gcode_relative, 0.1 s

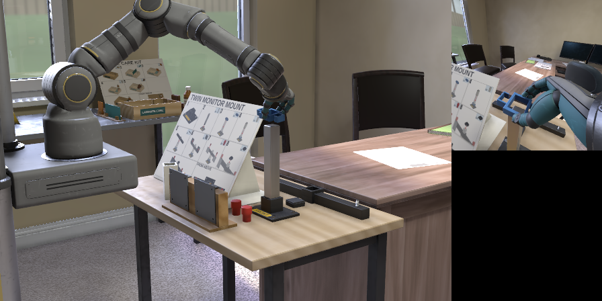R 529 -141 269, 8 64 -76, 99 4 14, 35, tips 13 15 104, 20 63 105, 6 63 105. Base. Camera -382 -1373 514, 52 83 -22, 85 -53 -2

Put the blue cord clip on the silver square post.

G91 G1 X0.0 Y0.0 Z0.0 A0.0 B0.0 C0.0 S20.7
M100 (thumb) -1.4 -5.8 5.0
M100 (index) 0.9 3.7 2.0
M100 (middle) -0.5 2.9 1.9
